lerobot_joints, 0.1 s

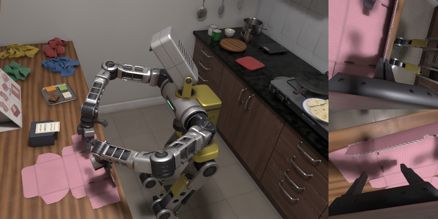R joints 97 26 -105 87 -89 72 -121, 511 -88 53, 14 6 -99, -4 100 5, 93. L joints 100 34 -112 90 -57 65 -40, 441 87 58, -21 -36 -91, -97 -4 24, 3. Torso joints 354. Base. Camera 637 1042 1141, -34 -72 -60, -93 37 8
{"right_j1.pos": 96.7, "right_j2.pos": 26.0, "right_j3.pos": -105.0, "right_j4.pos": 87.5, "right_j5.pos": -88.7, "right_j6.pos": 71.5, "right_j7.pos": -120.7, "right_grip.pos": 85, "left_j1.pos": 100.1, "left_j2.pos": 33.9, "left_j3.pos": -112.3, "left_j4.pos": 90.4, "left_j5.pos": -56.6, "left_j6.pos": 65.4, "left_j7.pos": -40.1, "left_grip.pos": 2, "t1.pos": 354.4, "forward.pos": 0.0, "left.pos": 0.0, "turn_left.pos": 0.0}

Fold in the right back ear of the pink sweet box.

{"right_j1.pos": 94.7, "right_j2.pos": 35.5, "right_j3.pos": -97.7, "right_j4.pos": 84.4, "right_j5.pos": -79.2, "right_j6.pos": 68.2, "right_j7.pos": -133.6, "right_grip.pos": 74, "left_j1.pos": 106.6, "left_j2.pos": 39.4, "left_j3.pos": -118.2, "left_j4.pos": 109.3, "left_j5.pos": -75.9, "left_j6.pos": 50.7, "left_j7.pos": -26.8, "left_grip.pos": 0, "t1.pos": 354.0, "forward.pos": 0.0, "left.pos": 0.0, "turn_left.pos": 0.0}
